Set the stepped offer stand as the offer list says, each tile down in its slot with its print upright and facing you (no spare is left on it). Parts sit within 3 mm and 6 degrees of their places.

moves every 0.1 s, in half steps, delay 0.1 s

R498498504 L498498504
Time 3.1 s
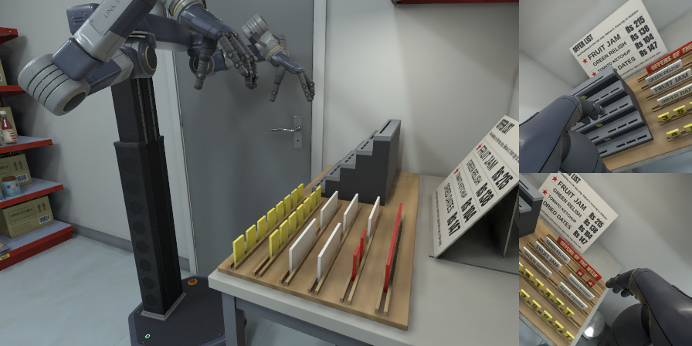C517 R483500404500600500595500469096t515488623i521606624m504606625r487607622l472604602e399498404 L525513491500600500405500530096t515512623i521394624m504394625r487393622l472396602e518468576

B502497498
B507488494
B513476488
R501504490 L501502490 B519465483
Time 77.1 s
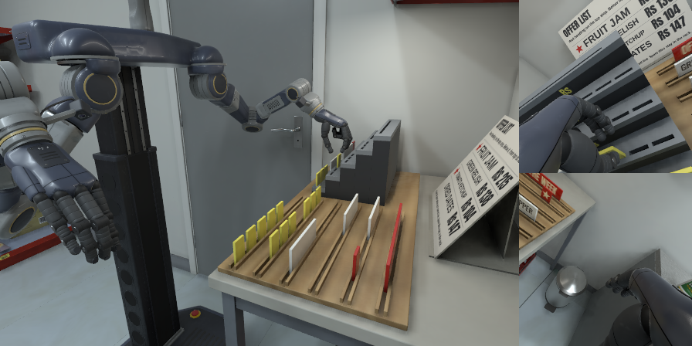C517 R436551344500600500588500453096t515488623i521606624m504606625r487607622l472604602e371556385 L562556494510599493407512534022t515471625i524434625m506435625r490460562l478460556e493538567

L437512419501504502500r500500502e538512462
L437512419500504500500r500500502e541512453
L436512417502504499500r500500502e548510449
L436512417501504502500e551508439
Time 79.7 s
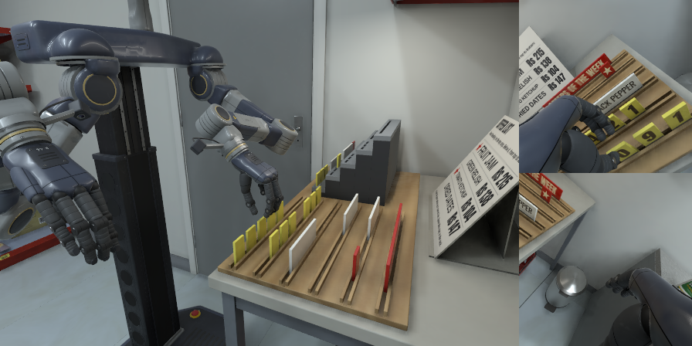C517 R436551344500600500588500453096t515488623i521606624m504606625r487607622l472604602e371556385 L499572410507600497412507547021t515471625i524435625m506435625r490460566l479461559e515543488

hold
hold
hold
L501514502t500494500i500505500m500505500
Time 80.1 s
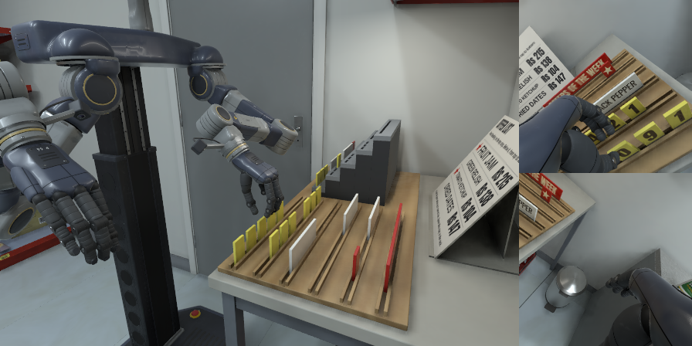C517 R436551344500600500588500453096t515488623i521606624m504606625r487607622l472604602e371556385 L500572411507600497412507548021t515471625i524435625m506435625r490460566l479461559e515543488

L503528501
L501528502t500494500i500505500m500505500
L499518503498500501500t500494500i500505500m500505500
L499510503t500494500i500505500m500505500
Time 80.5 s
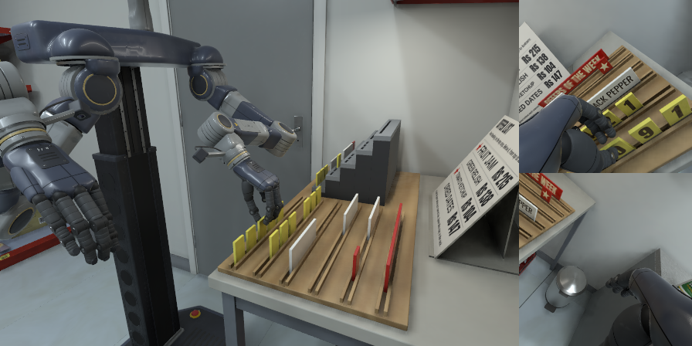C517 R436551344500600500588500453096t515488623i521606624m504606625r487607622l472604602e371556385 L500577410507600497412507548010t515465625i524440625m506441625r490460566l479461559e514545490

Lt500494500i500505500m500505500
Lt500499499i500506500m500503500
Lt500494498i499502499m500502499
Lt501488496i498503498m500503498r500499498l500500498
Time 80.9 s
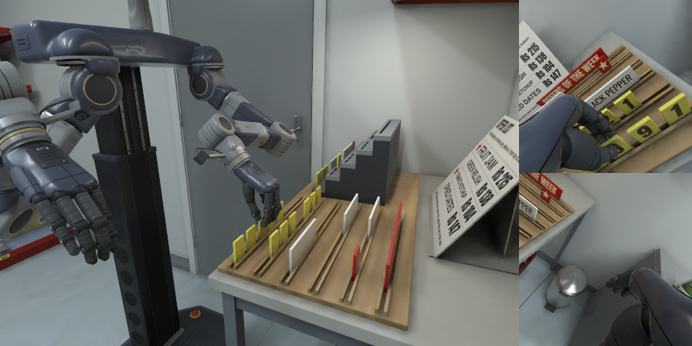C517 R436551344500600500588500453096t515488623i521606624m504606625r487607622l472604602e371556385 L500578410506600496412507547003t515463625i525445626m506445626r490460566l479461559e514546490

Lt502484494i498504497m500504497r500500497
L499494503t502486495r500500497l501500497
L499472503t501488496i499506498m499506497r500500497
L499448503r500500497l501499498e513474483
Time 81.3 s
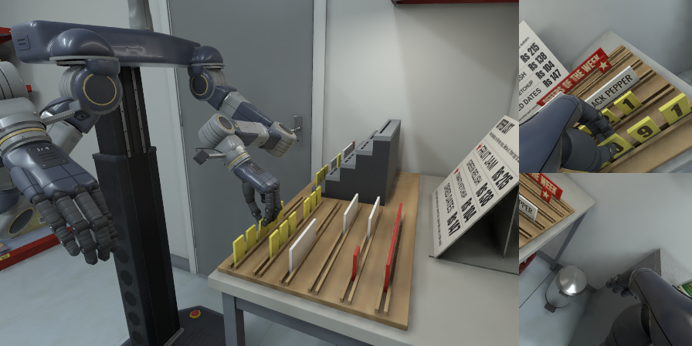C517 R436551344500600500588500453096t515488623i521606624m504606625r487607622l472604602e371556385 L500577410506600496412507547002t515460624i524443625m507443625r490460563l479461557e514546490

L499424506r500500497l500500498e516464476
L501410509e516462476
L512420523r500499497l500500498e517468494
L527440540e522478519
